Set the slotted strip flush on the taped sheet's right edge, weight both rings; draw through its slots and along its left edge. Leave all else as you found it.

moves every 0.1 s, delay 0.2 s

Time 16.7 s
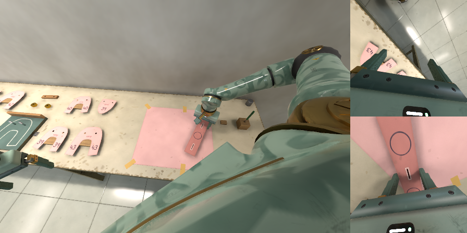C555 R537646334500600500410500543055e594548325 L373618269501600501416501446110e371557196 E467554

R503502475500482500500
R503502477500484500500
R501501486500490500500
R500500495
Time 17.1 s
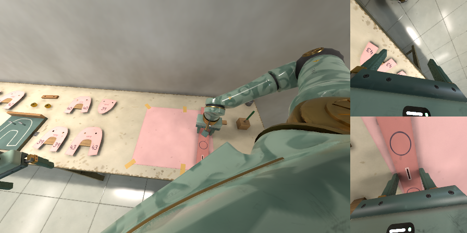C555 R538647324500600500402500519055e596548324 L373618269501600501416501446110e371557196 E467554

hold
hold
R506503501
R512505501500499501508
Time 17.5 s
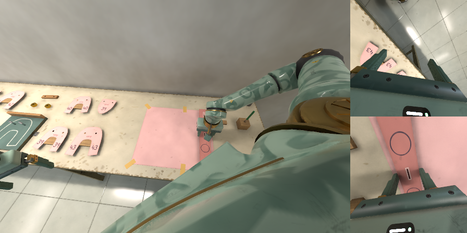C555 R538647320500600500401500510055e596549323 L373618269501600501416501446110e371557196 E467554

R512505500
R508505499
R503504500
R501503500500500500517
